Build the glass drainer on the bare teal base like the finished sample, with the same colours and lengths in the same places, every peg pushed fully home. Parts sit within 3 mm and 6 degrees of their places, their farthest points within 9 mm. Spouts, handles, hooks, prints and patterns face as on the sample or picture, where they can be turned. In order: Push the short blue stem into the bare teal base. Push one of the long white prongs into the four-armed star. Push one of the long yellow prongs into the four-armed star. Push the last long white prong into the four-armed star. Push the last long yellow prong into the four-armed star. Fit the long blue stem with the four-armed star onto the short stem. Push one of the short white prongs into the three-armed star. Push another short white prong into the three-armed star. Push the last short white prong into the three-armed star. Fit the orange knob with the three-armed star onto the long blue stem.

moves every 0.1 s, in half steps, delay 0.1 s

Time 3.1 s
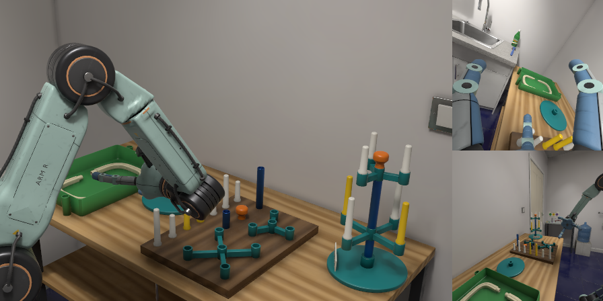C523 R444639551430507571571505570142t500418647i571541647m429541647e436566490

hold
B503502500
B510507500
B520515500
B530522500
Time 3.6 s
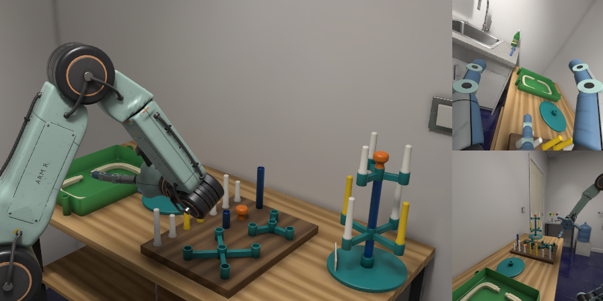C523 R443639555430507571571505570142t500418647i571541647m429541647e434566495

B537528500
B542531500
B545532500
B545532500
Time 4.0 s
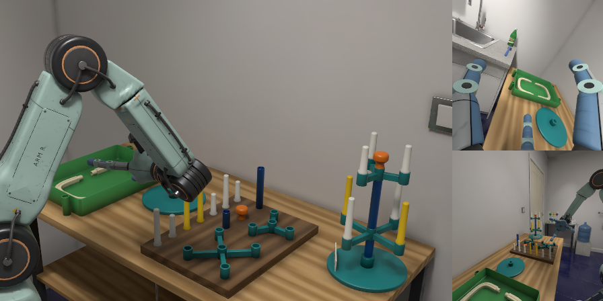C523 R435639576430507571571505570142t500418647i571541647m429541647e427566515

B542531500
B537528500
B530523500
B522516500
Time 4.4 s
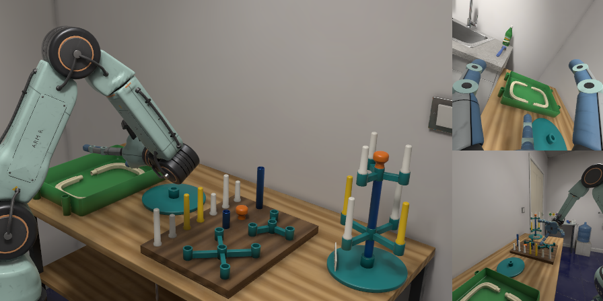C523 R428639596430507571571505570142t500418647i571541647m429541647e420566535

B512508500
hold
hold
hold
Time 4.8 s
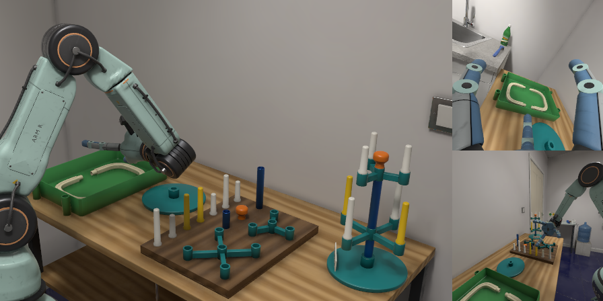C523 R427639599430507571571505570142t500418647i571541647m429541647e419566539

hold
hold
hold
hold
R503504499497496496500t500511500i491495500m509495500
